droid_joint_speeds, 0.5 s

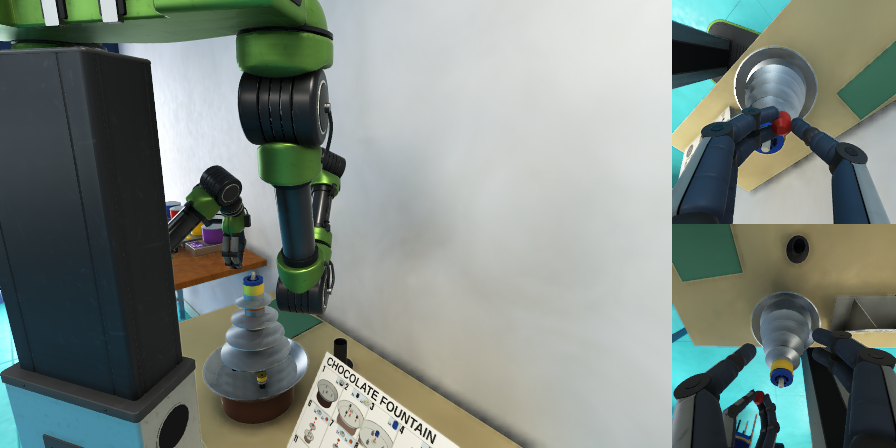R joints -8 11 127 39 -108 150, 463 -85 470, -7 9 -99, -46 -89 -5, 60, tips 0 -39 145, 12 38 147, -12 38 147. L joints -42 -7 140 -33 -103 -142, 354 56 425, 1 0 -100, 98 20 1, 12, tips 0 15 145, 12 -14 146, -12 -14 147. Torso joints 800. Base. Camera -475 -473 810, 92 28 -28, 29 -96 2

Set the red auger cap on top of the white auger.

[0.00, 0.00, 0.00, 0.00, 0.00, 0.00, 0.52, 0.000, 0.000, 0.000, 0.000, 0.000, 0.000, 0.000, 0.000, 0.000, -0.15, 0.08, -0.12, -0.02, -0.01, 0.03, 1.00, 0.000, 0.000, 0.000, 0.000, 0.000, 0.000, 0.000, 0.000, 0.000, 0.000, 0.000, 0.000, 0.000]
